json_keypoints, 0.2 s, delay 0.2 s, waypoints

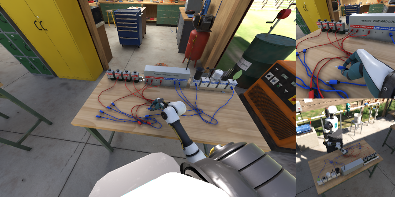R 458 -217 42, 25 59 -77, 92 -39 0, 2, tips 15 35 124, 16 59 125, 6 44 64, -10 42 57, -22 41 52. Base. Head -22 48. Camera 69 -33 635, 61 -25 -75, -37 -93 0
{"arm": {"points": [428.2, -287.7, 134.5, 447.8, -212.5, 42.5, 467.7, -220.9, 42.4], "thumb": [15.4, 34.9, 124.1], "index": [15.7, 58.5, 125.5], "middle": [6.3, 44.5, 64.3], "ring": [-9.7, 41.5, 56.8], "little": [-21.6, 41.1, 51.7]}, "base": [0.0, 0.0, 0.000], "head": [-0.383, 0.838]}

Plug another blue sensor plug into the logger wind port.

{"arm": {"points": [423.3, -321.1, 153.2, 457.3, -251.2, 61.2, 474.1, -262.6, 61.0], "thumb": [16.6, 43.7, 121.0], "index": [16.5, 51.1, 123.3], "middle": [6.3, 44.5, 64.1], "ring": [-9.5, 41.5, 56.4], "little": [-21.1, 40.7, 52.5]}, "base": [-0.1, 0.0, 0.000]}
